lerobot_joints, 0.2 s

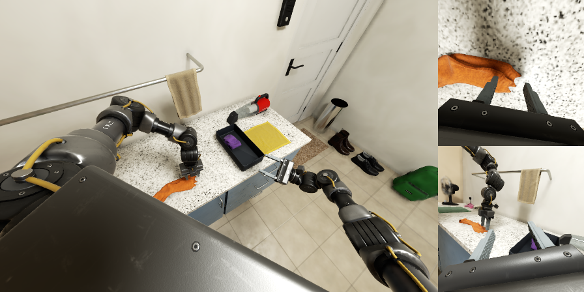R joints 41 14 -48 43 -63 48 157, 539 -10 439, 0 100 9, 93 -3 38, 70. L joints 67 42 -112 101 -60 -23 12, 390 320 296, -6 6 -100, 71 -70 -8, 54. Torso joints 938. Base. Head 25 52. Camera 118 32 1040, 56 26 -79, 42 -91 0
{"right_j1.pos": 41.5, "right_j2.pos": 13.7, "right_j3.pos": -48.1, "right_j4.pos": 43.5, "right_j5.pos": -63.4, "right_j6.pos": 48.5, "right_j7.pos": 157.4, "right_grip.pos": 63, "left_j1.pos": 67.1, "left_j2.pos": 41.9, "left_j3.pos": -112.2, "left_j4.pos": 101.3, "left_j5.pos": -60.2, "left_j6.pos": -22.6, "left_j7.pos": 12.4, "left_grip.pos": 49, "t1.pos": 937.7, "forward.pos": 0.0, "left.pos": 0.0, "turn_left.pos": 0.0, "pan.pos": 25.0, "tilt.pos": 52.0}

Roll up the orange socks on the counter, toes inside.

{"right_j1.pos": 41.6, "right_j2.pos": 13.7, "right_j3.pos": -48.3, "right_j4.pos": 43.4, "right_j5.pos": -63.4, "right_j6.pos": 48.6, "right_j7.pos": 157.4, "right_grip.pos": 63, "left_j1.pos": 65.6, "left_j2.pos": 41.2, "left_j3.pos": -112.6, "left_j4.pos": 101.2, "left_j5.pos": -59.2, "left_j6.pos": -24.0, "left_j7.pos": 12.0, "left_grip.pos": 49, "t1.pos": 937.7, "forward.pos": 0.0, "left.pos": 0.1, "turn_left.pos": 0.0, "pan.pos": 24.9, "tilt.pos": 52.0}
